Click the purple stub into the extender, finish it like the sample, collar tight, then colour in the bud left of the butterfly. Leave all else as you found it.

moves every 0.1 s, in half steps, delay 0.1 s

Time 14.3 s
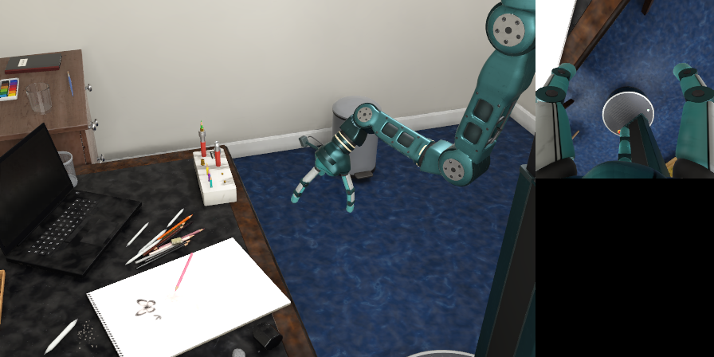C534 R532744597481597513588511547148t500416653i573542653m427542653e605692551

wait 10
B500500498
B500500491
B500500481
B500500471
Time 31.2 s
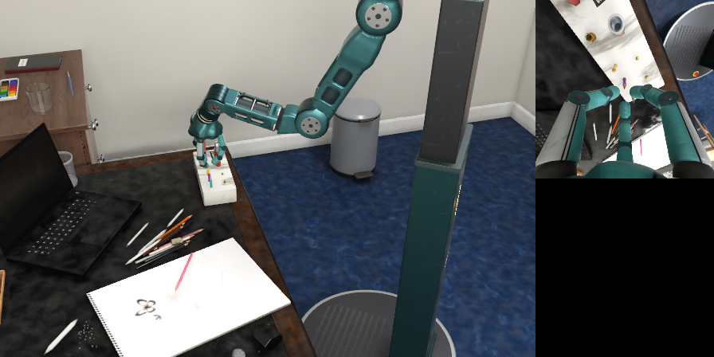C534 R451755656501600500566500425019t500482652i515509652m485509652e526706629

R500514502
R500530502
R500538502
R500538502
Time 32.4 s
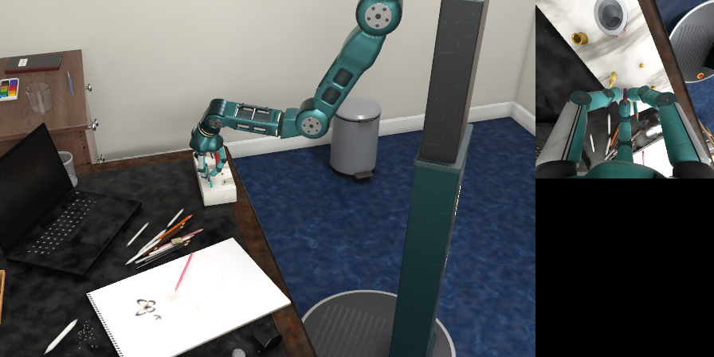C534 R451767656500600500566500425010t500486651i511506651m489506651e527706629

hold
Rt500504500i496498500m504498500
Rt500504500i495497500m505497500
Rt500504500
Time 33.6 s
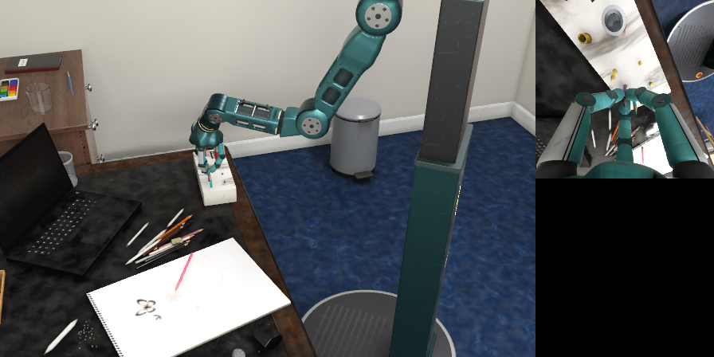C534 R451761656500600500566500425002t500490651i508505652m492505652e527706629

R500420500
R500418500
R500426508
R504440519
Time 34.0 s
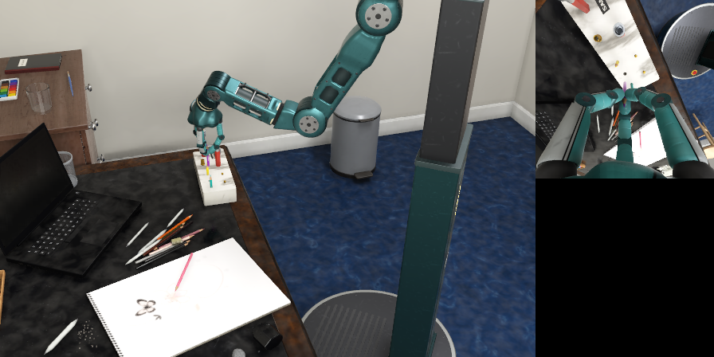C534 R451744656500600500566500425002t500490651i508505652m492505652e525705630

R509460536
R512478553
R514492566
R517498571
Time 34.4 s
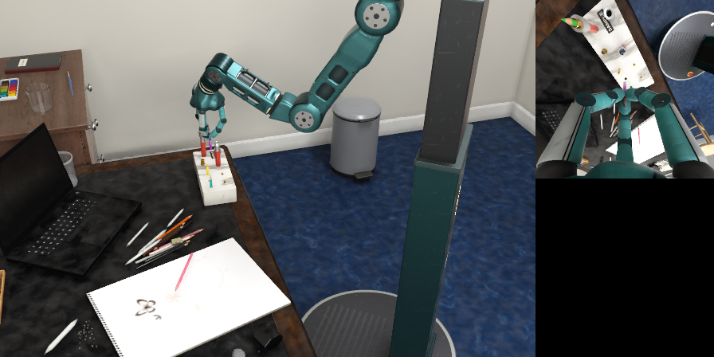C534 R453736665500600500566500425002t500490651i508505652m492505652e523704633

R516500562
R511500547
R505500527
hold
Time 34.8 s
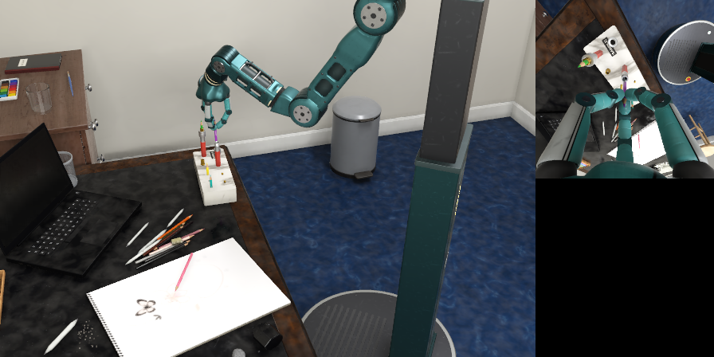C534 R456736678500600500566500425002t500490651i508505652m492505652e523703639

hold
hold
hold
R502504498502500500500
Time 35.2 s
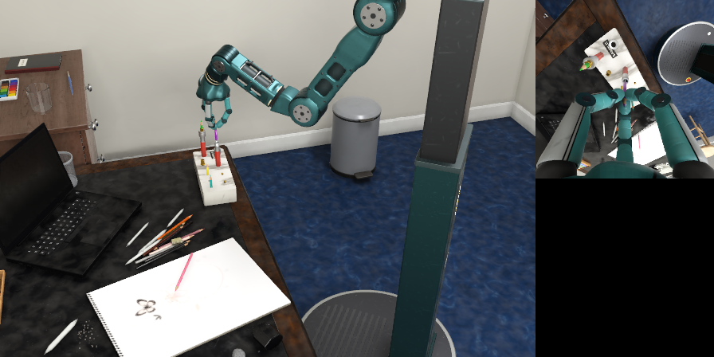C534 R456736678500600500566500425002t500490651i508505652m492505652e523703640

R503508496504500501500
R501508496
R500508498
R502510500
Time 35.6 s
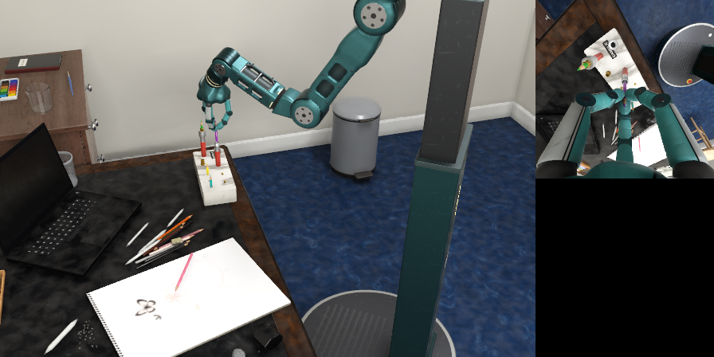C534 R456737677500600502566501425002t500490651i508505652m492505652e524704639

R502510502
R500506500
R500502500
hold
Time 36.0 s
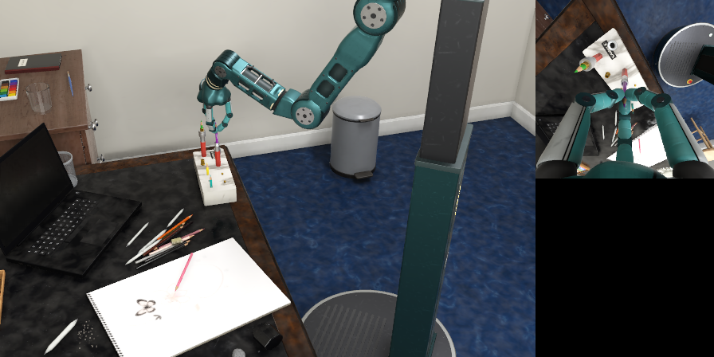C534 R456739678500600502566501425002t500490651i508505652m492505652e525704638

hold
R500506500t500517490i479487484m521487484
R500514500t500520487i475485480m525485480
R500520500i474485479m526485479
R500520500
R500516500
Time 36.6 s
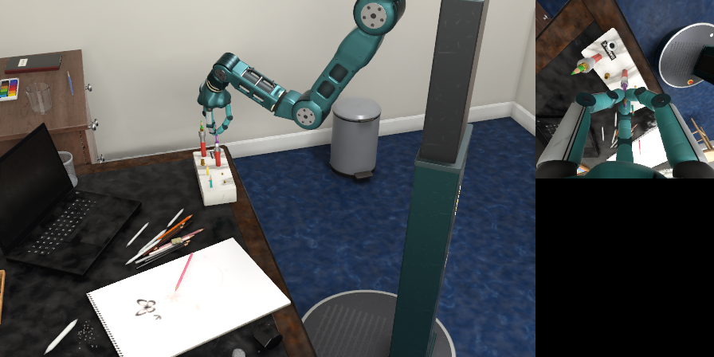C534 R456741678500600502566501425001t500491651i508504651m492504651e526704638

R500512500t500515491i480488486m520488486
Rt500505497i493496496m507496496
R500502500t500499500i501500500m499500500
Rt500499500
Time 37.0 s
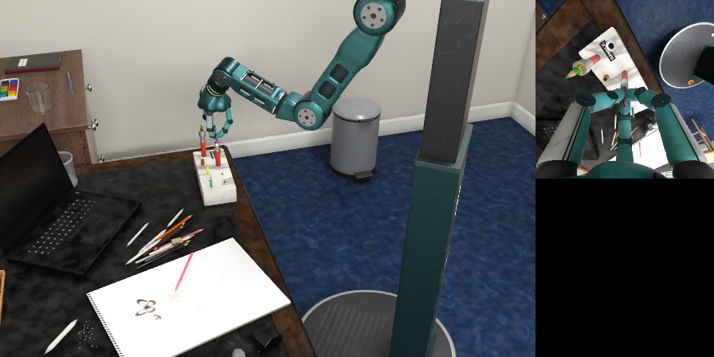C534 R456745678500600502566501425002t500490651i508504651m492504651e526705638

Rt500499500i501501500m499501500
Rt500498499i501501499m498501499
Ri502501499
Rt500498500
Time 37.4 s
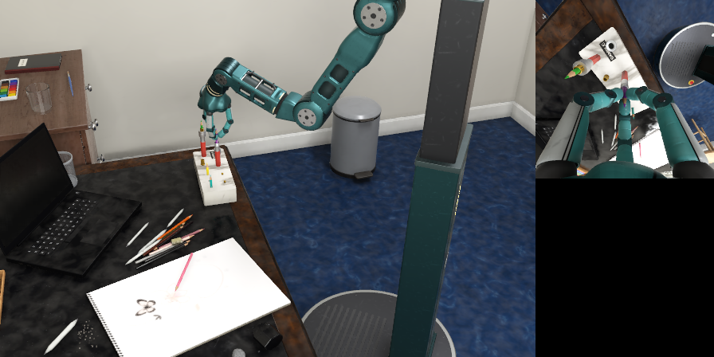C534 R456745678500600502566501425006t500488651i510506652m490506652e526705638

R500500500500506500500i502501501m498501501
R500500500498528500500t500499501i502501501m498501501
R498498502498552500500t500498501i502501501m498501501
R498498502498562500500i502501501m498501501
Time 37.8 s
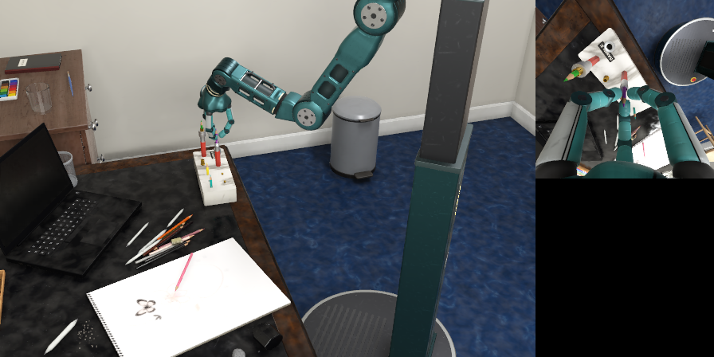C534 R456745678500600501559501419011t500486651i512507652m488507652e525704638

R498500502500560500500t500501501i499499501m501499501
R500500502500538500500t500503501i497498501m503498501
R500500500500514500500t500504501i496497500m504497500
Rt500505500i495497499m505497499
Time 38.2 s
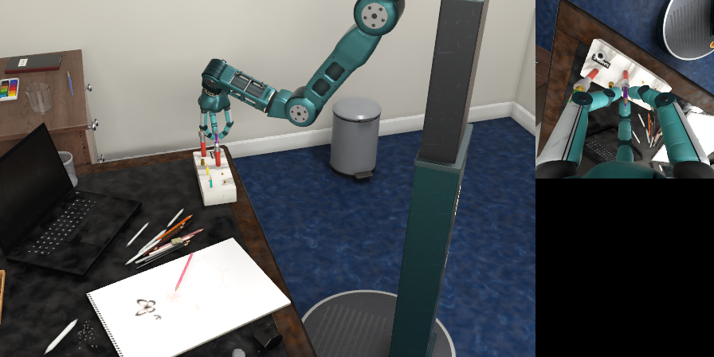C534 R456745678500600500525500403012t500485652i513507653m487507653e521702638

Rt500505500i495497500m505497500
Ri497498500m503498500
Rt500508495i489494493m511494493
Rt500517489i479488483m521488483
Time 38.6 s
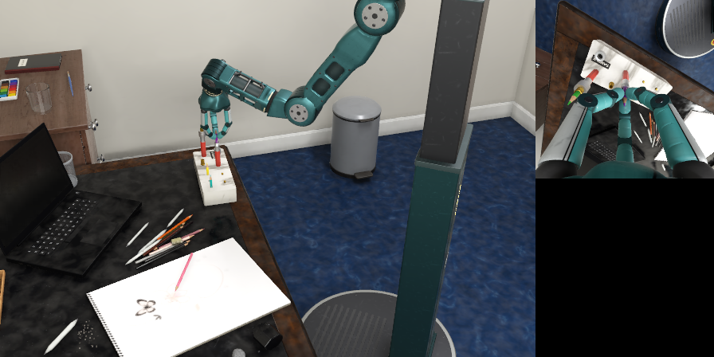C534 R456745678500600500522500403004t500490653i509505654m491505654e520701638

Rt500523484i471484475m528484475
R500502500i473484477m527484477
R500506500t500521486i473485478m527485478
R500510500
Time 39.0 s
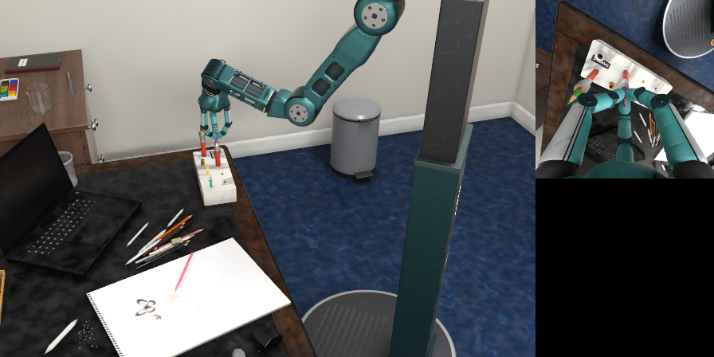C534 R456745678500600500522500403000t500491652i507504652m493504652e520701638

R502510500
R502514498
R500518498
hold
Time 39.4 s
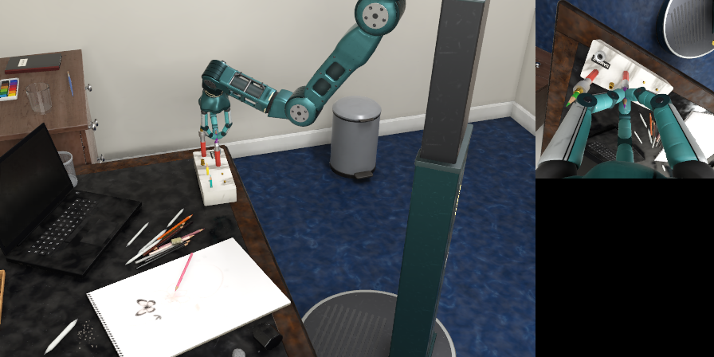C534 R456745678499600501522501403000t500492651i507504652m493504651e520701638

hold
hold
R502506500
R502498500t500516491i479488485m521488485
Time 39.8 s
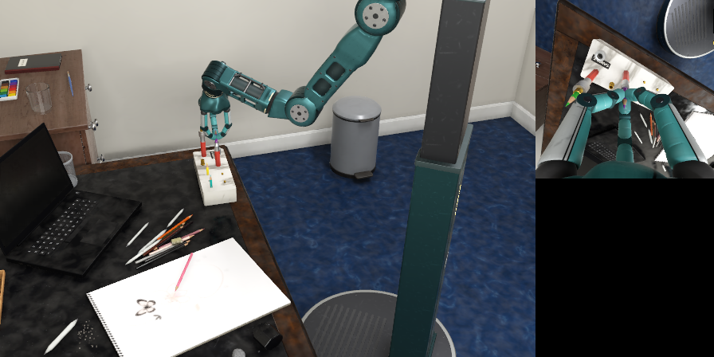C534 R456746678499600501522501403000t500491651i507504651m493504651e520701638

R500498500t500506497i492496496m508496496
R500498500t500499500i501500500m499500500
hold
Rt500499499i501501499m499501499
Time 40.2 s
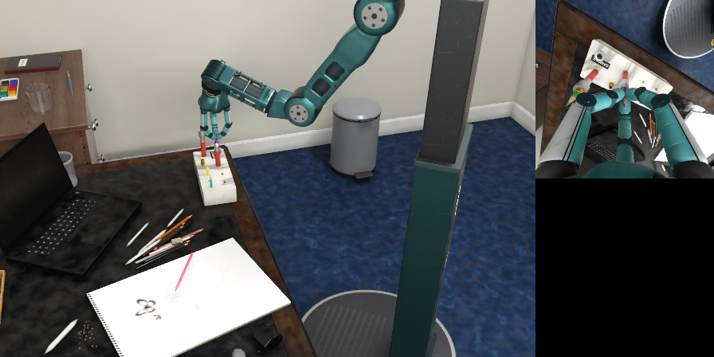C534 R456745678500600500523500403002t500490652i508505652m492505652e520702638

Rt500498499i501501499m499501499
Rt500494500i505503500m495503500
Rt500490500i508505500m491505500
Rt500493501i507504501m493504501
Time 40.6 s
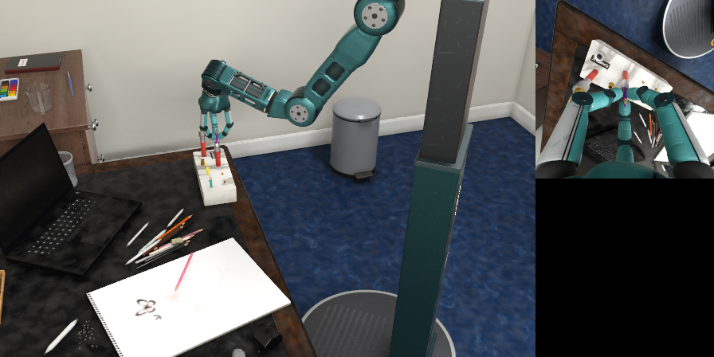C534 R456745678500600500522500403011t500486651i512507652m489507652e520702638

hold
R500494500
R500468500
R500440500500502502500
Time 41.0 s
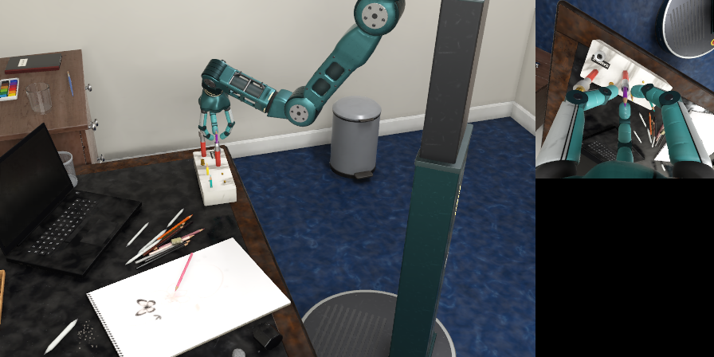C534 R456745678500600500522500403023t500480652i517510652m483510652e520702638

R500426500498512508500
R500428500497526518500t500498500i502501500m498501500
R500452502493546533500
R500480502491564547500m498501500
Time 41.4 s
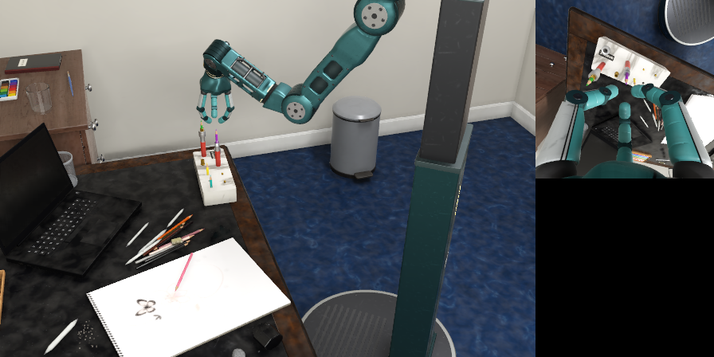C534 R455729678489599500508500400025t500479652i518510652m482510652e519700639

R500496500490576553500
R498500498489580557500
R496504497487582558500
R494504499481582557500
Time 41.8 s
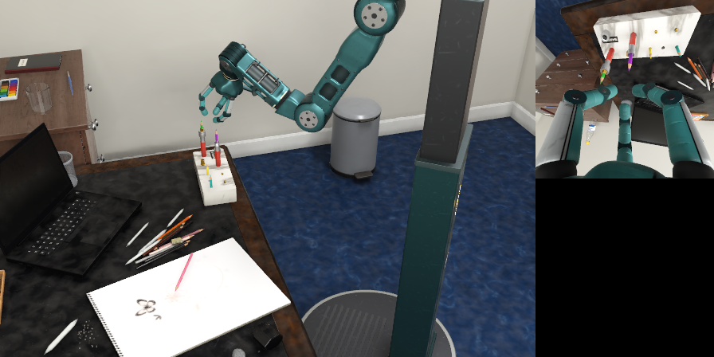C534 R454728678452587509456485411027t500478652i519511652m481511652e527705636

R494502499471578555500
R494502499463576554500
R494502501455572554500
R491502502446566555500
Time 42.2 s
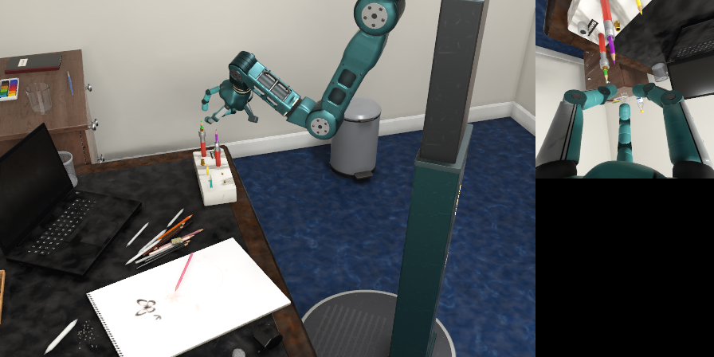C534 R452728678430566527430444456027t500478652i519511652m481511652e535709633

R493502503441560554500
R494502501435558552500
R494502501431558550500
R492500500430558545500
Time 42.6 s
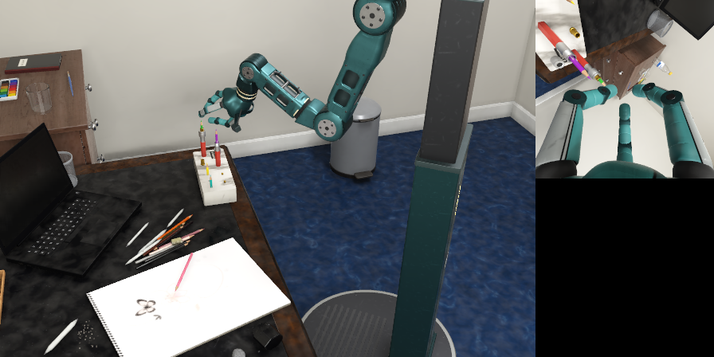C534 R451728678421550536453414518027t500478652i519511652m481511652e540711633

R492500500427558539500
R492500500424558534500
R489498502423558528500
R490498500420558521500
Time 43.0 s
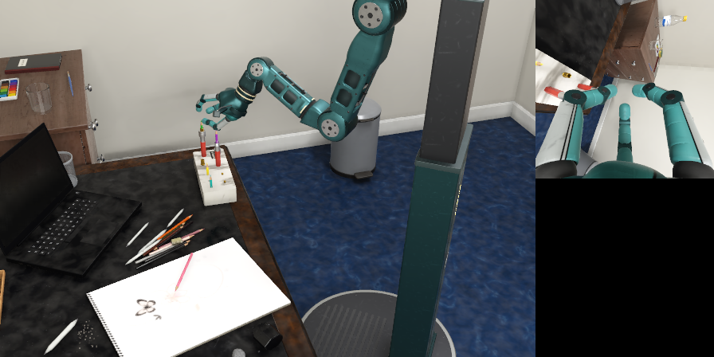C534 R449728679425550543498433574027t500478652i519511652m481511652e543711634

R489498502423560518500
R489498502426566512500
R490498500430572505500
R490498500435578499500
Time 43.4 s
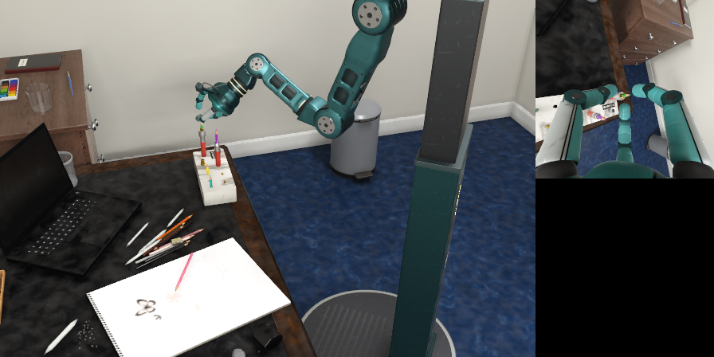C534 R447727679440568543545484588027t500478652i519511652m481511652e541710636

R488498500443582491500
R488498500451584482500
R487498502454586475500
R487500502455586471500
